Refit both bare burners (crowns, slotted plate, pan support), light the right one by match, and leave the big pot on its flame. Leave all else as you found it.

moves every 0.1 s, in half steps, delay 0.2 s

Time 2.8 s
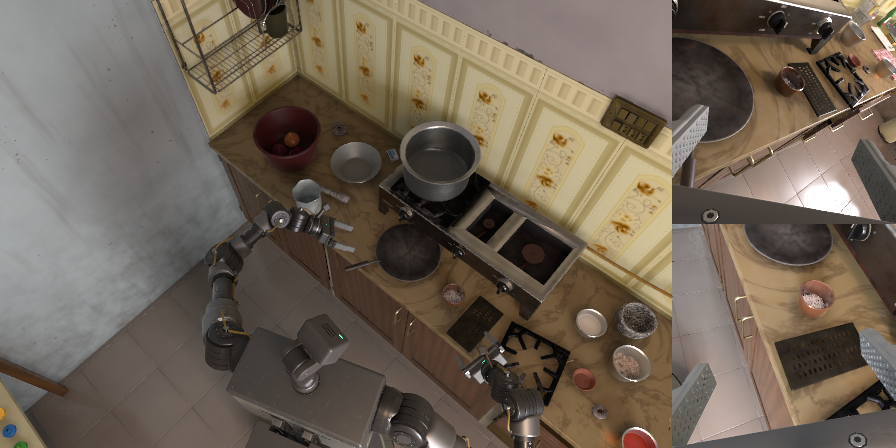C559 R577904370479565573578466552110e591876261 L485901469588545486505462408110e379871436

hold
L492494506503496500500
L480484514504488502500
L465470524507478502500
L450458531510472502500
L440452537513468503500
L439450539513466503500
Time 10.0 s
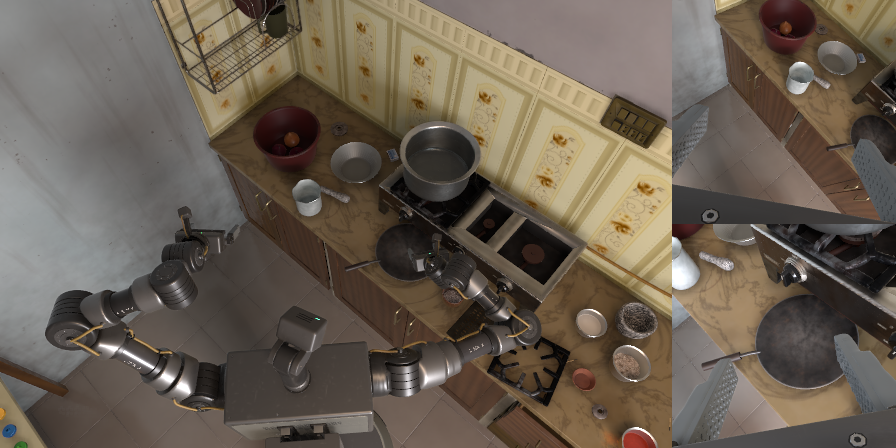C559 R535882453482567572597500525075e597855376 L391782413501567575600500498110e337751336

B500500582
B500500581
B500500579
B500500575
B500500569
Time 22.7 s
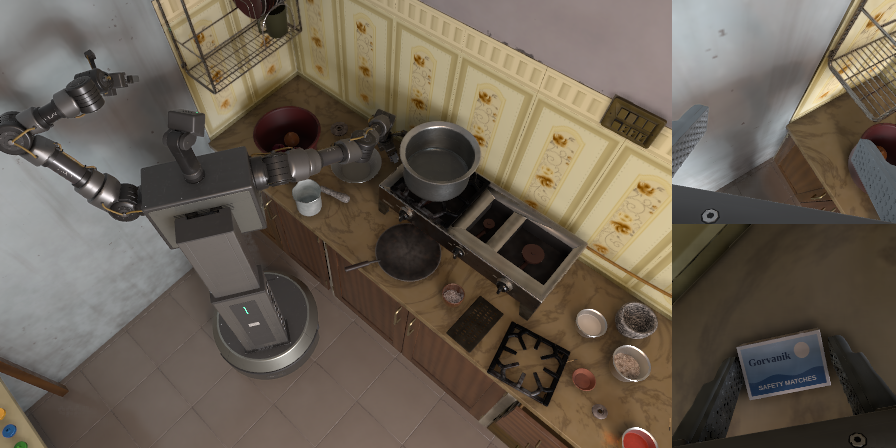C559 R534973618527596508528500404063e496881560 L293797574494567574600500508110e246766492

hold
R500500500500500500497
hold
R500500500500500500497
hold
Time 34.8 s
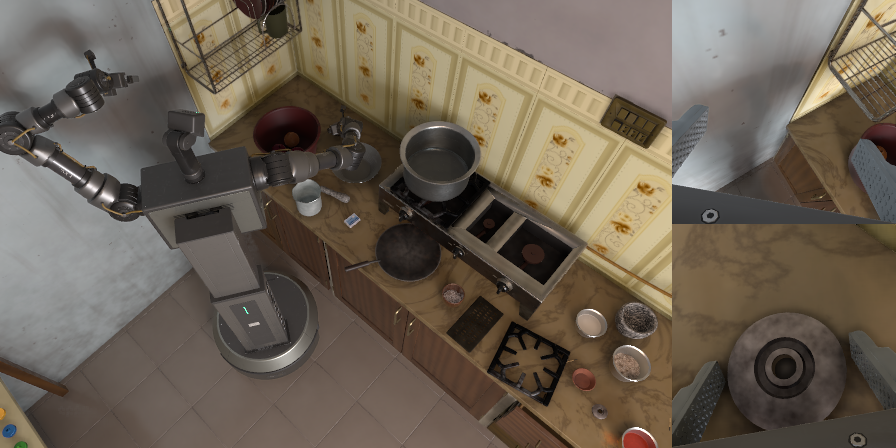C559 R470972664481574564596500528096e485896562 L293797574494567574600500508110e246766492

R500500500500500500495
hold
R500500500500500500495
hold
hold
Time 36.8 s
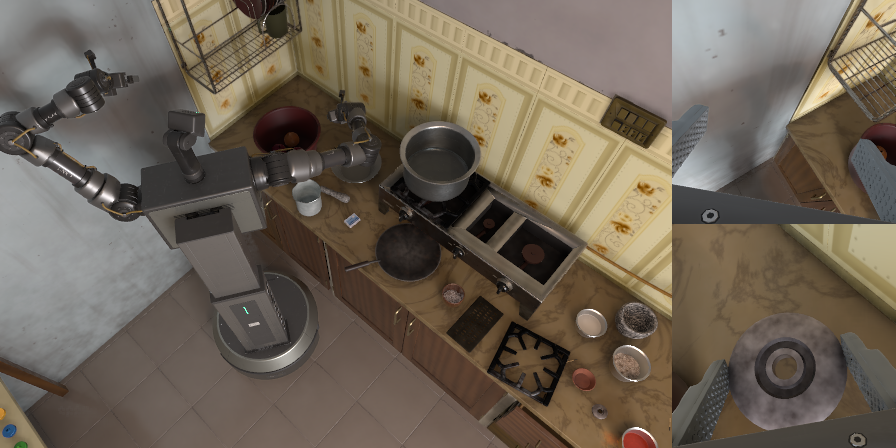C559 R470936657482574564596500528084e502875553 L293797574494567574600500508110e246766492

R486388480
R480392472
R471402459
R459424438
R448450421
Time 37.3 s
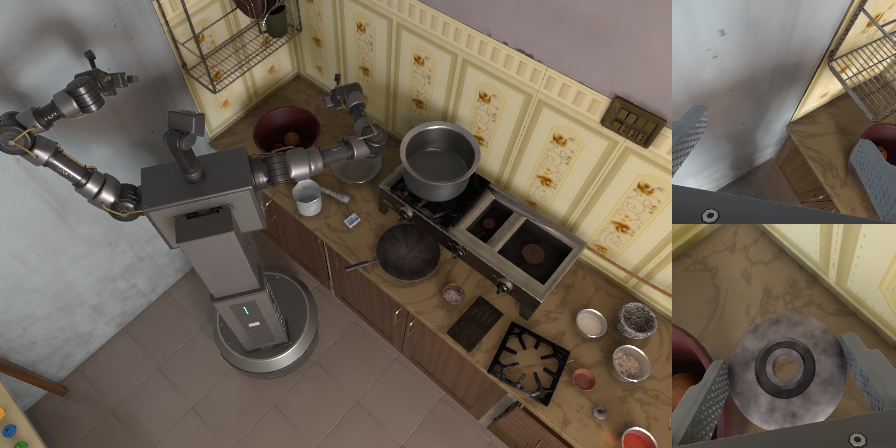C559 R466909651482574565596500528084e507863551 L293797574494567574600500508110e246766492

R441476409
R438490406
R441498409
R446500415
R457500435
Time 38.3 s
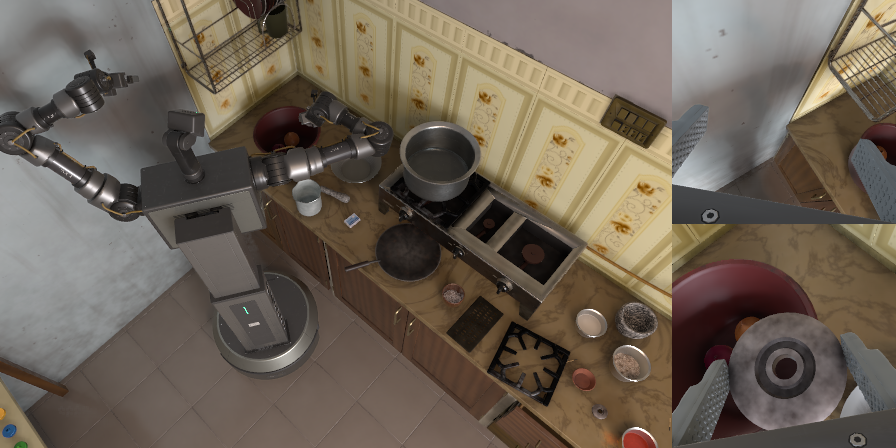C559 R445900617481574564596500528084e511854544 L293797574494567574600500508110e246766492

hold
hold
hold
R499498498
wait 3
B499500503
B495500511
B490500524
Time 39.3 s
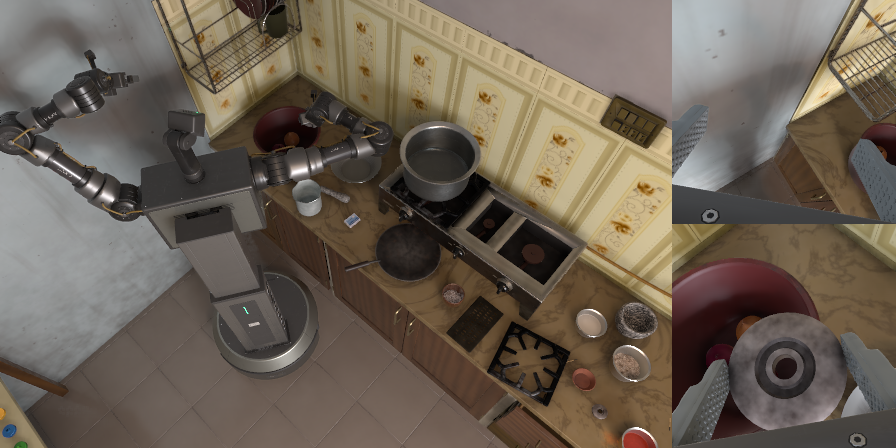C559 R445900617481574564596500528084e511854545 L293797574494567574600500508110e246766492

R497496497 L498498494 B486500537
B481499548
R495496497 B477499558
L498500494 B474498566
B472498571
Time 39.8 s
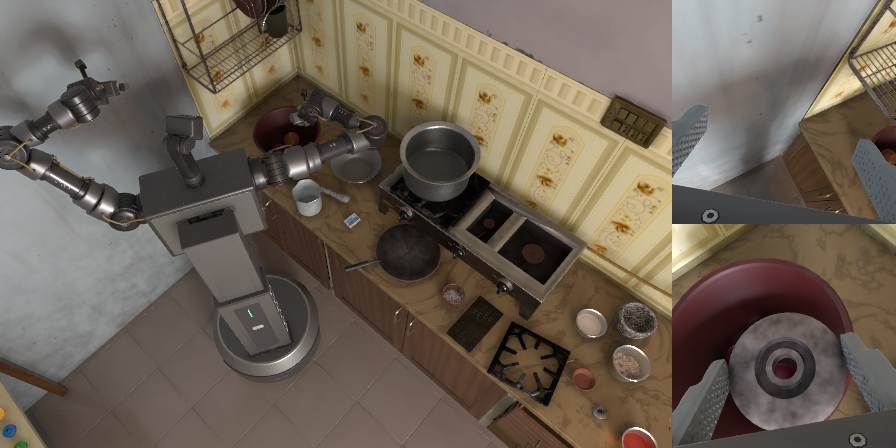C559 R429900620473574561592500540084e502854558 L284797558485567573598500520110e248766467

L500498497 B469498574
B469498575
R502496499 B469498576
R500498500 B470498574
B472498570
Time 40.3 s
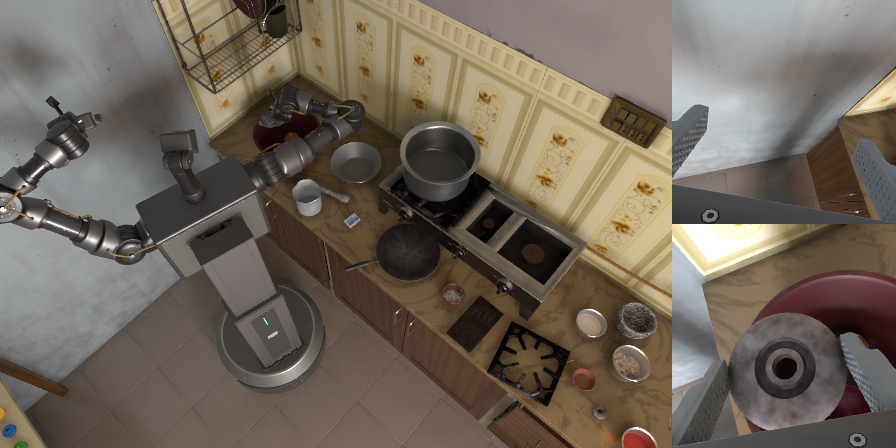C559 R393900617458574552578500563084e480855578 L270797518466567566589500546110e261766420

B475498563
R501500502 B477499555
B481499544
B486499534
R503500500 L501500504 B492499522
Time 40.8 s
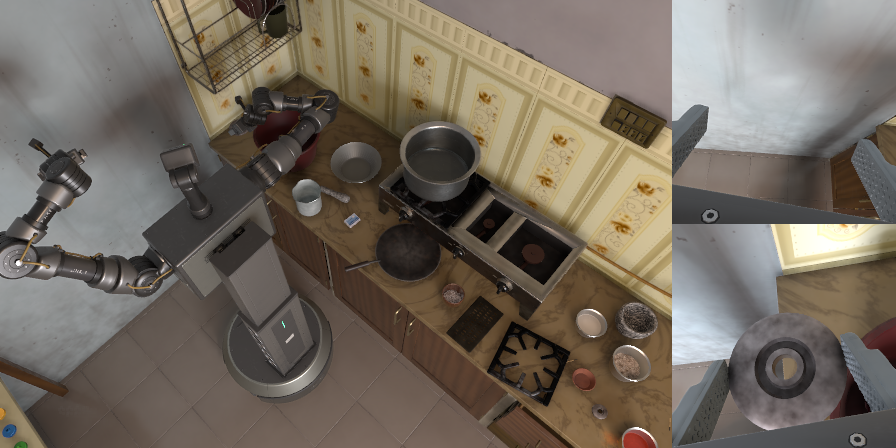C559 R364900607447574541561500580084e459855589 L268797482451566557576500565110e281766386

B496499509
R501500504 B496499502
B492500499
B485500498
B477500497
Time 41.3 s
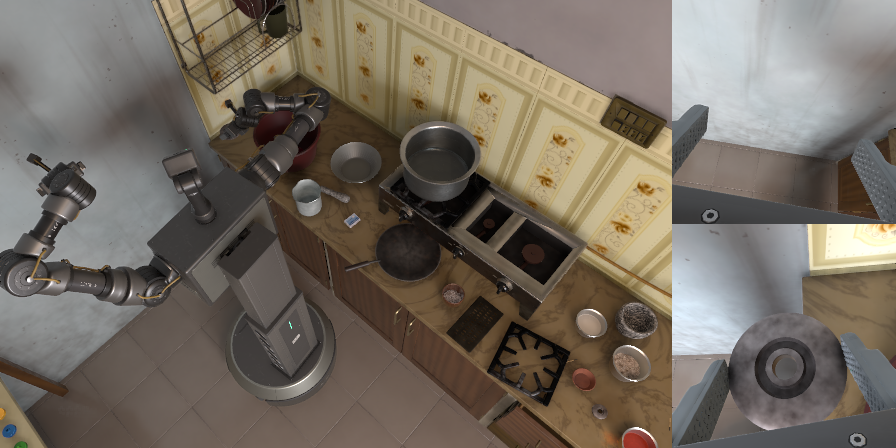C559 R359900604445574537556500583084e457854590 L269797474448567553572500570110e287766380

B470500497
B463500495
B458500494
B452500494
B447500495
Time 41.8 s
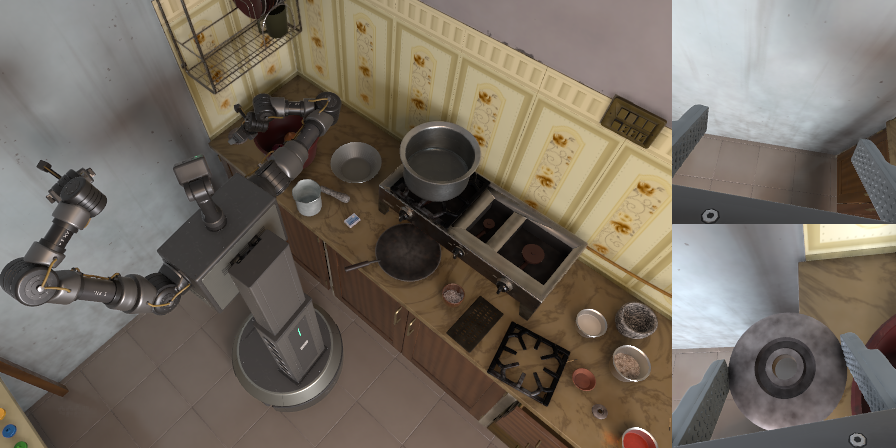C559 R372900594445574538556500583084e472854579 L282797465448567554572500569110e300766371

B443500495
R503496495 B439500494
B435500494
L502500499 B432500494
B430500493
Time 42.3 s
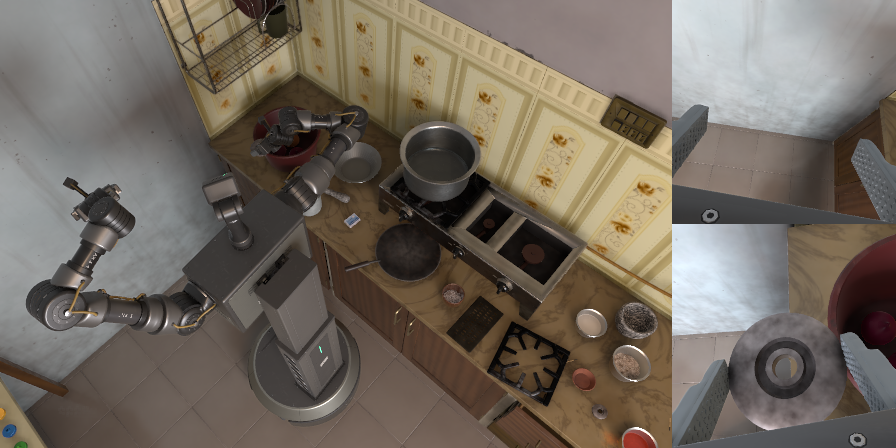C559 R399900576446574539558500581084e499854557 L306797448449567555574500568110e323766352

B427501493
B426501493
B426500494
B427500495
B429501493
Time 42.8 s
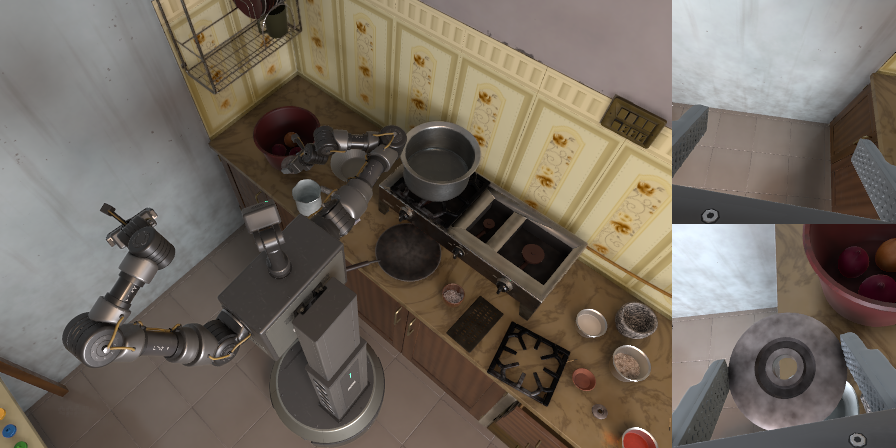C559 R432900552446574540560500580084e532854530 L337797426451567556575500566110e352766330

B430501493
B433500496
B436500497
B440500494
B444501494
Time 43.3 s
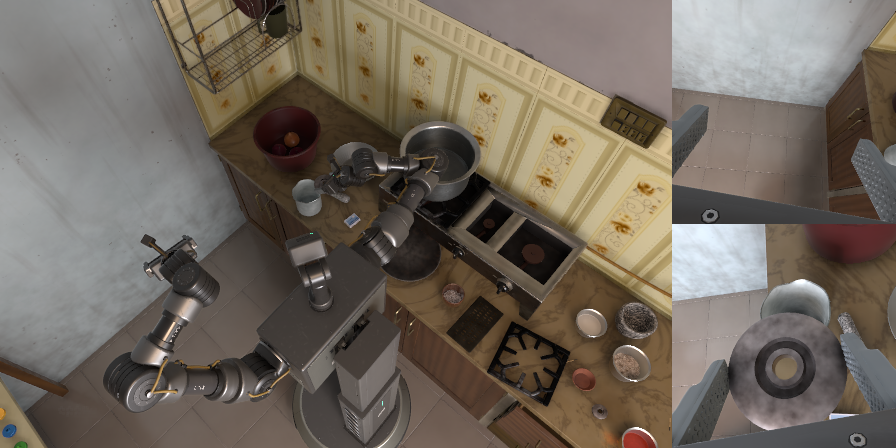C559 R464900527447574541561500579084e563854504 L366797403452566557576500565110e378766307

B448500495
B453500497
B460500498
B466500497
B472500497
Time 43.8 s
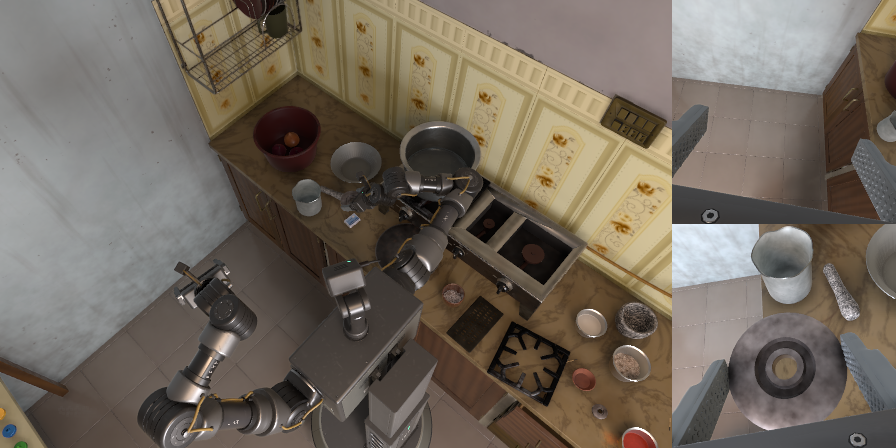C559 R488899508448574542563500578084e585854485 L388797386453566558578500563110e397766291

B479500498
B486500499
B493500500
B498500499
B500500494
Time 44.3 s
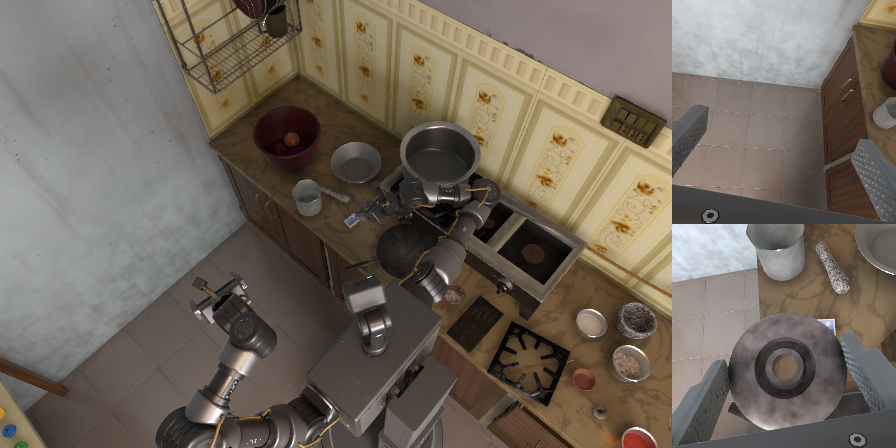C559 R498899500448574543563500577084e594854477 L397797378453566558578500562110e404766285

B501500487
B500500478
R504498499 L504498499 B500500471
B500500464
B500500458
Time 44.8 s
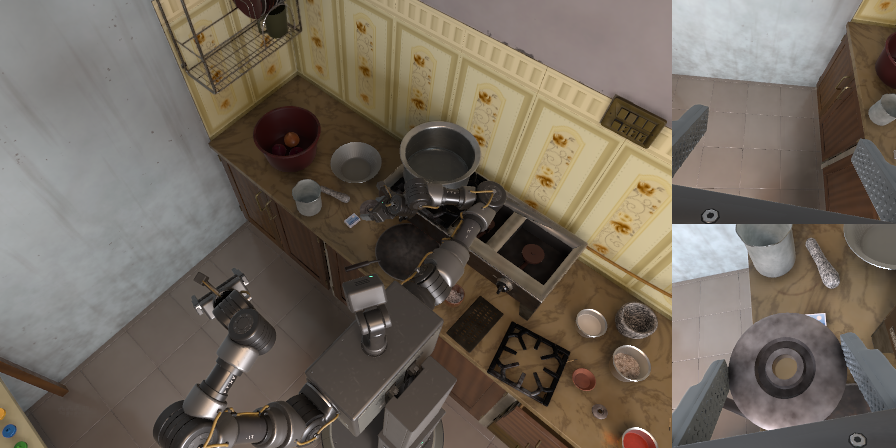C559 R505900500451574545567500574084e602854472 L398797384456567560581500559110e401766291

R500500500 B500500451
L498500501 B500500445
R502498499 B500500440
B500500435
R504498499 L504500499 B500500431
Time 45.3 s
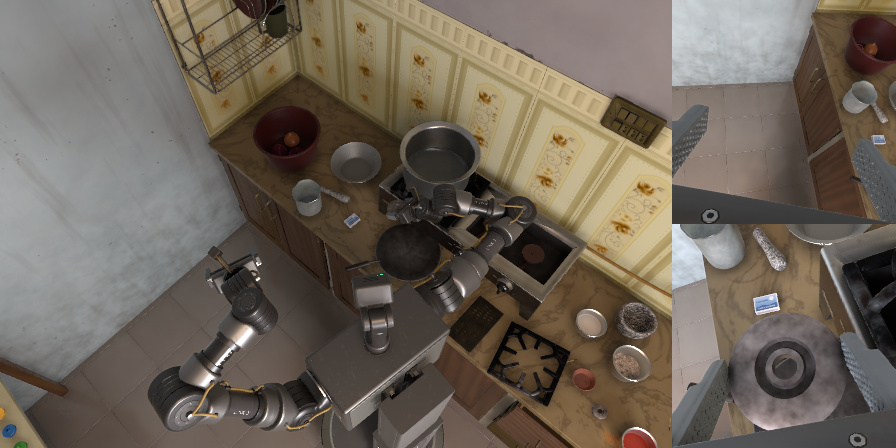C559 R534900498459574553579500561084e625853451 L408797403468567567590500543110e394766313

B500500427
B500500423
B500500420
B499500418
B499500416
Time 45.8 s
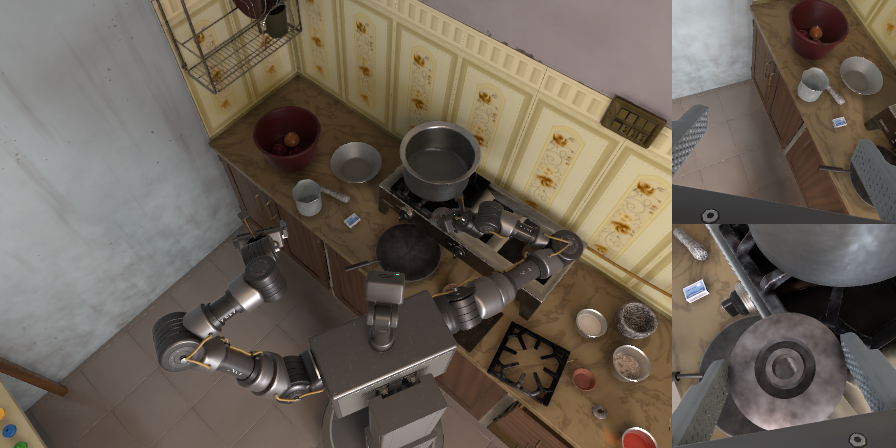C559 R576900485475574562593500537084e652853414 L429797428487567573599500517110e391766346

R500498497 B500500415
B500500415
B500500416
B500500415
B500500417
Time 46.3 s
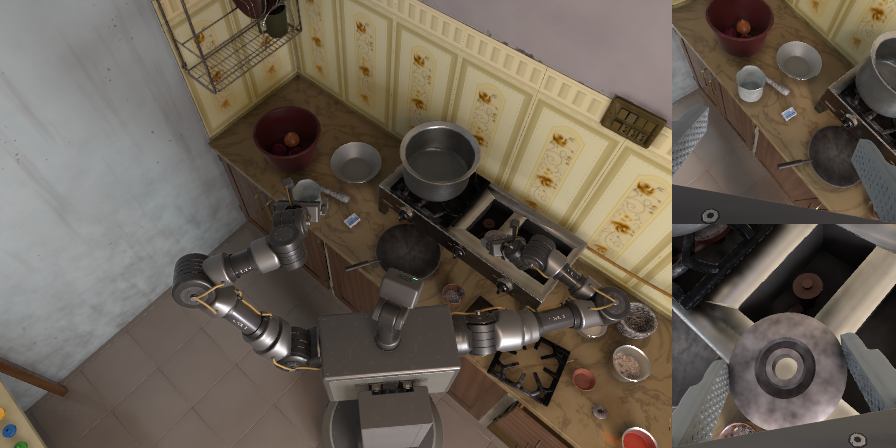C559 R618900457496574567600500507084e668853365 L461797448510567574599500486110e398766382

B500500421
B500500424
B500500427
B500500430
B500500435
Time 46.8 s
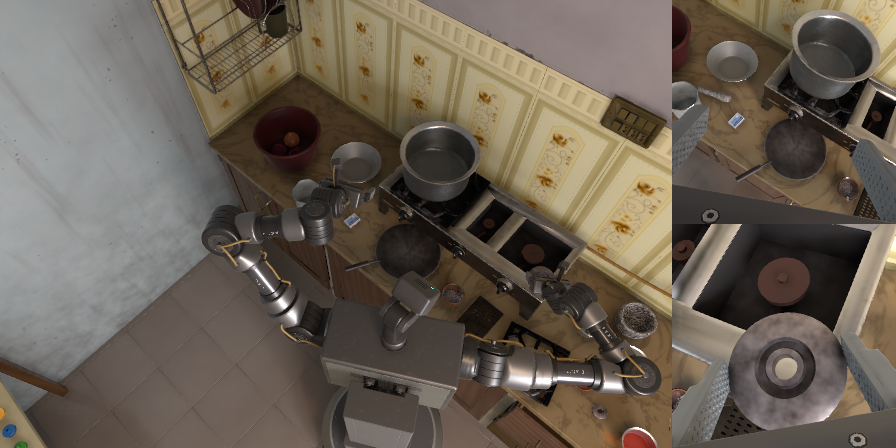C559 R648900419516574565597500477084e668853318 L495797457532567567590500457110e415766412

B500500440
R498498501 B500500445
B500500453
B500500459
L496500501 B500500465
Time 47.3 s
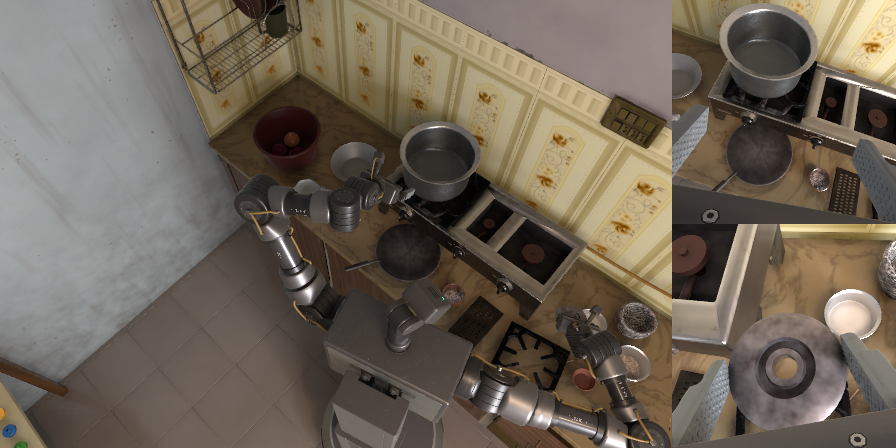C559 R662900385530574560589500455084e660853284 L522797457546567558578500438110e433766430

B500500471
R498498501 B499500479
B499500486
R497498503 L496500501 B500500493
hold
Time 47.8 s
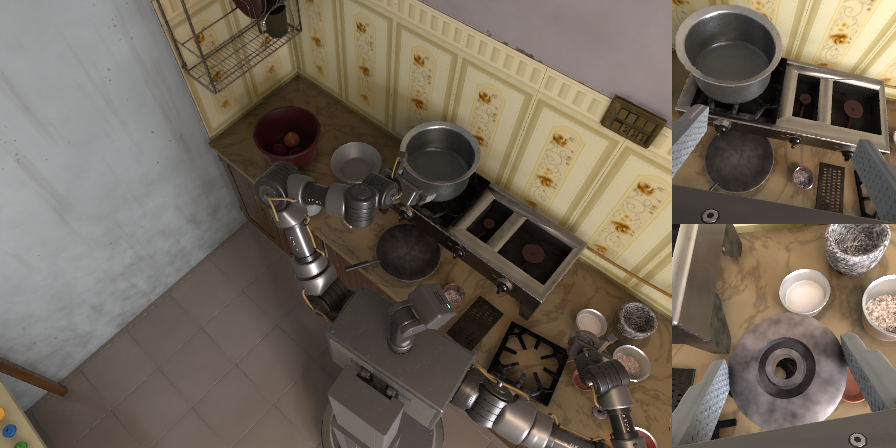C559 R666900368536574556584500446084e654853269 L535797455553567553571500429110e442766437

hold
L500500503
hold
hold
R497500518500496500500
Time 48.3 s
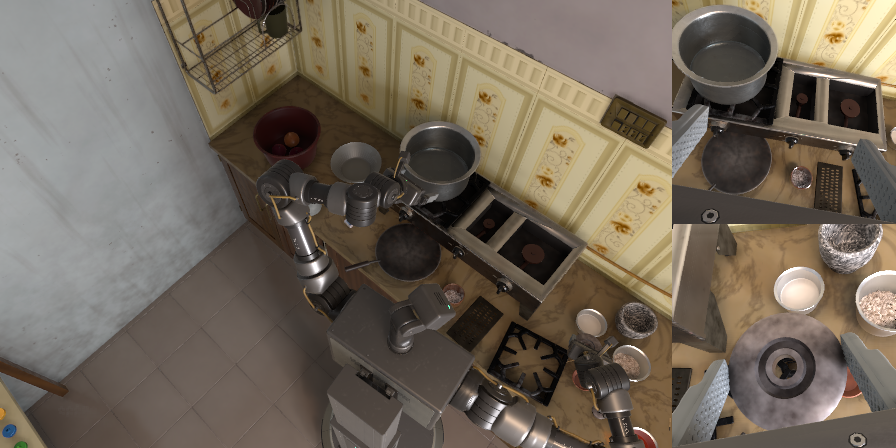C559 R666900367537574556583500445084e654854269 L535797455553567552570500429110e443766438

R491504543500492500500e520538546
R487508575500486500500e528544578
R485510598500482500500e532534593
R482510610500480500500e529524605
R480510615500480500500e527510599
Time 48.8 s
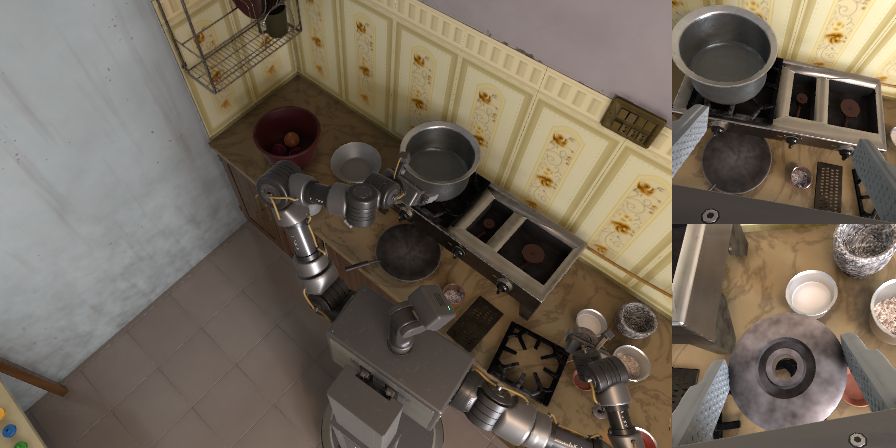C559 R664901377533574558587500451084e659862283 L535797454553566553570500429110e443766438

R477508614502478499500e519508598
R479508613502478499500e512516596
R480510615500478500500
R480512615500478500500
R480512615500478500500
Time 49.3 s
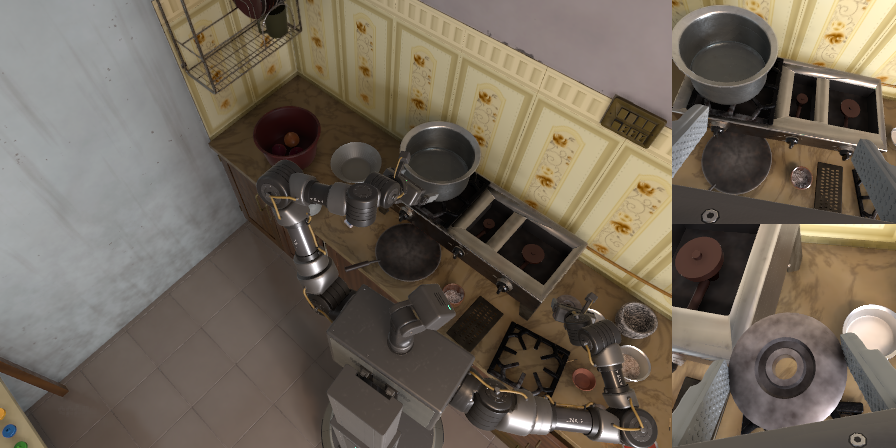C559 R660904407521574563595500469084e663866310 L535797455553566553570500429110e443766438

R479512616503478500500
R479510613503480500500
R479512613503480500500
R480510612500478500500
R482514610500480500500
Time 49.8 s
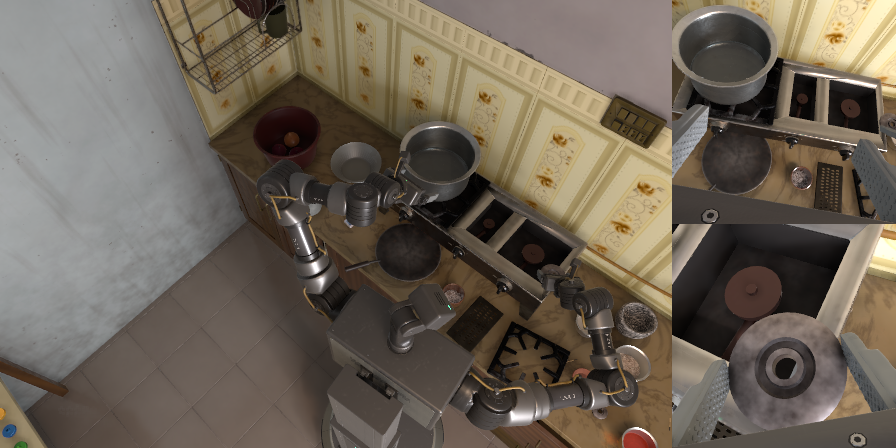C559 R655907437508574566599500488084e660870336 L535797455553567553570500429110e443766438

R485528598502484499500
R489542579503490500500
R496544552
R500538531
R502524512
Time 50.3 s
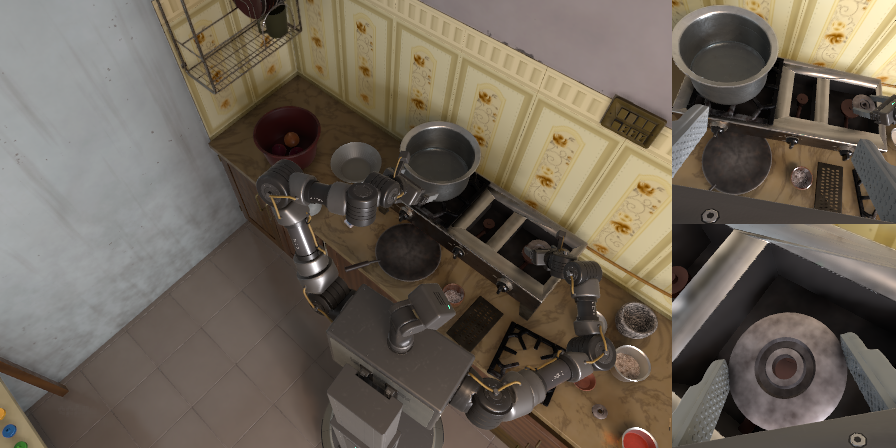C559 R651914462499574567600500502084e652872356 L535797455553567553570500429110e443766438

hold
hold
hold
hold
hold
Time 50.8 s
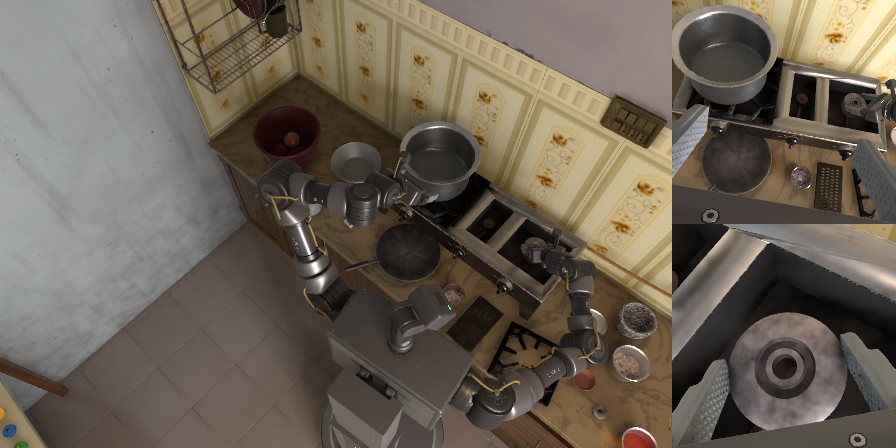C559 R651918464499574567600500502084e651873357 L535797455553567553570500429110e443766438

hold
R503498497
hold
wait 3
R497504500
R497508500
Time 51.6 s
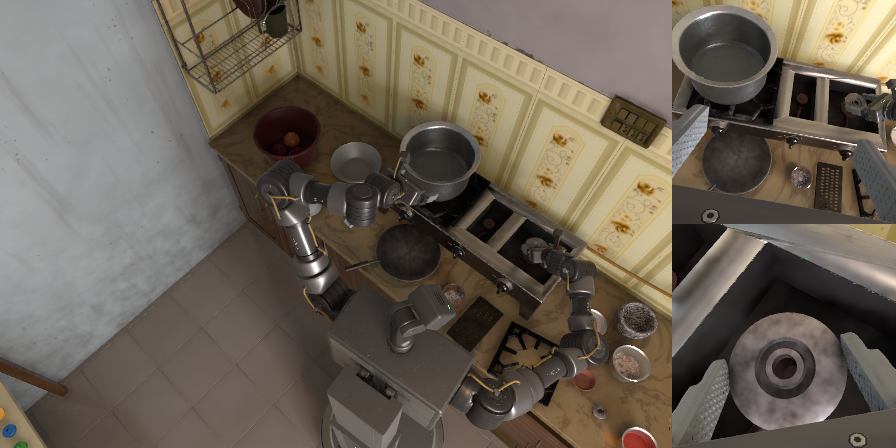C559 R651918464499574567600500502084e651873356 L535797455553567553570500429110e443766438

R497512500
R500510500499500498500
R500512500
R500510500
R499512498
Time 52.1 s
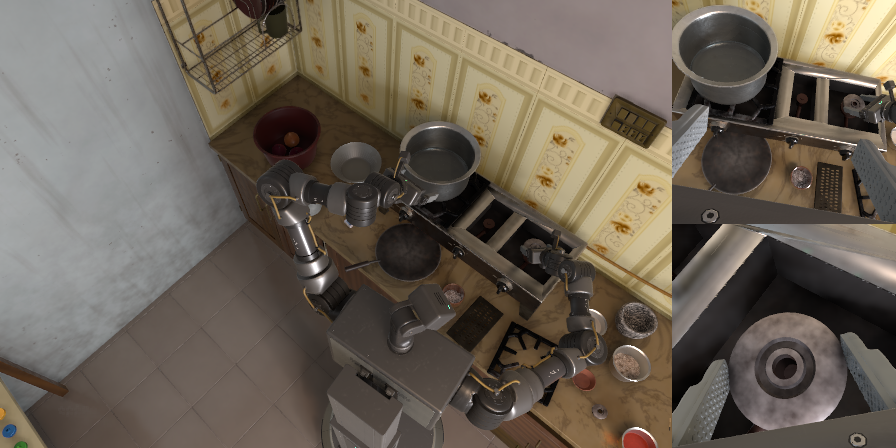C559 R651921464499574567600499502084e650875357 L535797455553567553570500429110e443766438

R499510498
R499510498
R500510500
R500510500
R500510500
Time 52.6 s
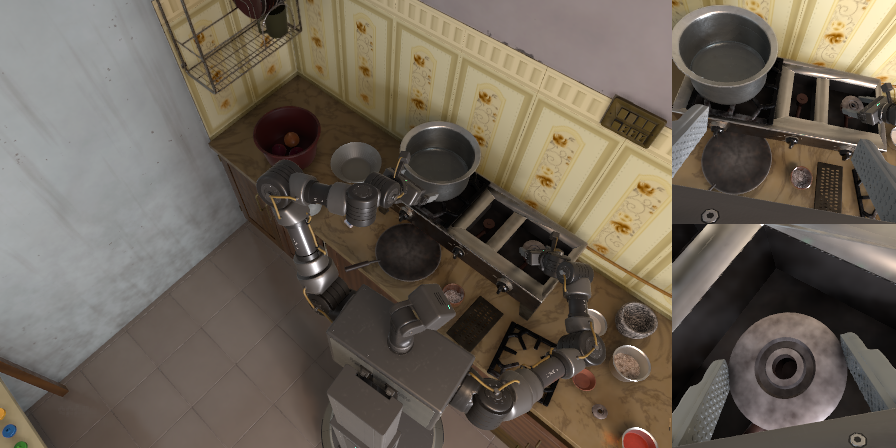C559 R651924464499574567600499502084e650876357 L535797455553567553570500429110e443766438

R500510500
R499510498
R500510497
R500512497498500501500
hold
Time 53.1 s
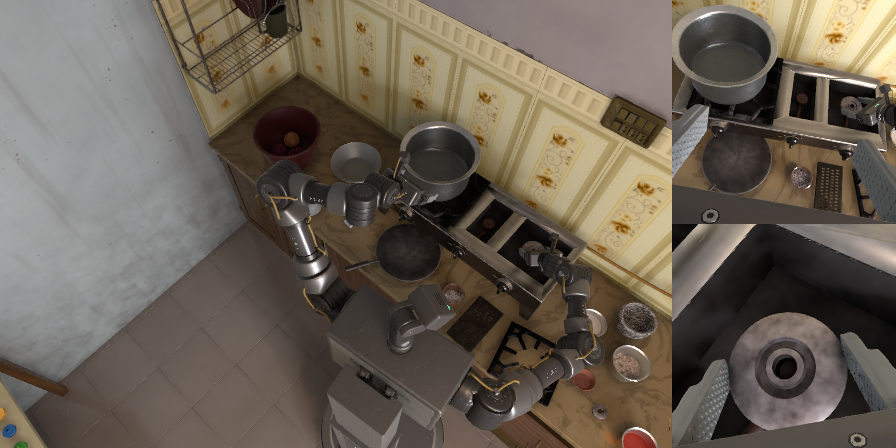C559 R651926465500574567600499502084e650877356 L535797455553566553570500429110e443766438

R500500500500500500500
hold
hold
hold
hold
